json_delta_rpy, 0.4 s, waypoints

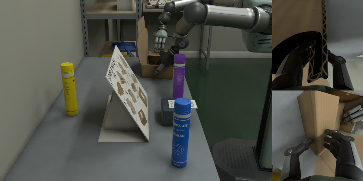R 612 -159 84, 4 59 -81, -6 81 59, 31, tips 0 -22 143, 23 28 147, 0 26 146, -23 25 146. L 598 102 38, 61 -1 -80, 1 100 -1, 3, tips 0 10 143, 23 -11 144, 0 -10 145, -23 -10 145. Base. Camera 378 1672 624, 19 -89 -40, -98 -20 -1

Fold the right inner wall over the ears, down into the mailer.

{"right": {"position": {"x": -1.8, "y": 0.7, "z": -17.6}, "rotation": {"roll": -8.2, "pitch": -5.8, "yaw": -0.4}, "grip": 0.21, "thumb": {"thumb_x": 0.0, "thumb_y": 1.9, "thumb_z": -0.4}, "index": {"index_x": 0.0, "index_y": -2.7, "index_z": -0.8}, "middle": {"middle_x": 0.0, "middle_y": -2.4, "middle_z": -0.7}, "ring": {"ring_x": 0.0, "ring_y": -1.3, "ring_z": -0.4}}, "left": {"position": {"x": -0.7, "y": 0.7, "z": -4.6}, "rotation": {"roll": 0.4, "pitch": 0.3, "yaw": 0.1}, "grip": 0.00, "thumb": {"thumb_x": 0.0, "thumb_y": -25.8, "thumb_z": -14.9}, "index": {"index_x": 0.0, "index_y": 14.3, "index_z": -5.7}, "middle": {"middle_x": 0.0, "middle_y": 14.4, "middle_z": -6.5}, "ring": {"ring_x": 0.0, "ring_y": 14.4, "ring_z": -5.8}}, "base": {"forward": 0.1, "left": 0.2, "turn_left": 0.0}}
